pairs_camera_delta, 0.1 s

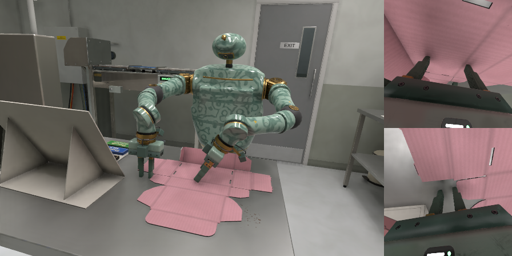R -162 161 813, -6 97 24, 98 10 -17, 23. L 33 159 830, -53 77 37, -27 26 -93, 84. Base. Camera 400, 4 -96 -28

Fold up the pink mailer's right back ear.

R: position x=+3 y=+1 z=-2 rotation rx=-0.3 ry=-0.2 rz=-0.7 grip=+1 | L: position x=+0 y=+11 z=+2 rotation rx=-0.1 ry=+0.1 rz=-0.6 grip=-1
